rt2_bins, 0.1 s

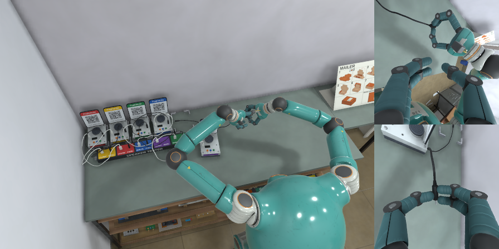R 600 -43 181, 42 43 -80, 88 4 48, 5, tips 0 -13 129, 12 9 131, -12 9 131. L 492 25 297, 18 -67 -72, 12 -71 69, 18, tips 0 18 145, 12 -17 147, -12 -17 147. Base. Camera -233 521 1388, 58 -14 -80, -25 -97 -1

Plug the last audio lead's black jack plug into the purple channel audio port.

0 128 130 128 128 128 130 255 128 128 128 128 128 128 128 128 128 128 128 128 128 128 128 218 128 128 128 128 128 128 128 128 128 129 129 127
